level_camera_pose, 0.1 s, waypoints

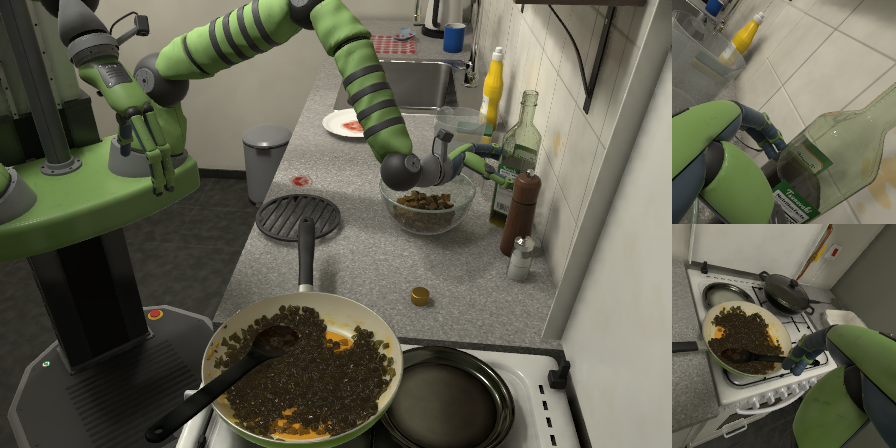R -283 387 739, 0 100 0, 62 0 -78, 118, tips 15 -28 141, 23 110 144, 6 110 144. L 355 545 1002, 95 26 -16, -17 0 -99, 92, tips 15 13 145, 23 -94 144, 6 -95 144. Camera 667, 0 55 83, 100 0 0
R429597435500600500562500422118t500500500i500500500m500500500 L589636500595526484483500401092t500500500i500500500m500500500

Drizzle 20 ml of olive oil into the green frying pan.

L592638498595526483483500402094t500501501i500499500
